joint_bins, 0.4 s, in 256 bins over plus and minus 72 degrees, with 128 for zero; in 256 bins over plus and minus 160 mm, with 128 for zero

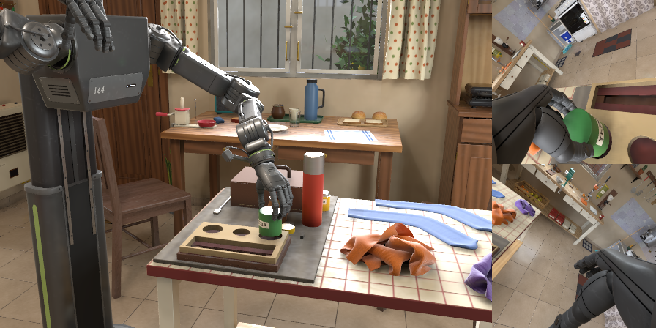R joints 25 116 0 124 105 -66 33, 398 -351 1283, 0 0 -100, 100 0 0, 81, tips 13 -10 103, 18 89 104, 3 90 105, -11 90 102, -24 88 86. L joints 56 28 -80 88 38 -51 39, 556 35 885, 0 0 -100, -87 50 0, 49, tips 13 -9 105, 18 -69 105, 3 -70 105, -10 -65 102, -24 -66 92. Torso joints 811. Base. Camera 1036 -952 1305, -47 84 -26, 88 48 0

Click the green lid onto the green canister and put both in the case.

128 128 128 128 128 128 128 255 128 128 128 128 128 128 128 128 128 128 128 128 128 128 128 126 128 128 126 129 132 127 108 128 128 128 128 128 128 128 128 128 128 128 128 128 128 128 128 128 128 128
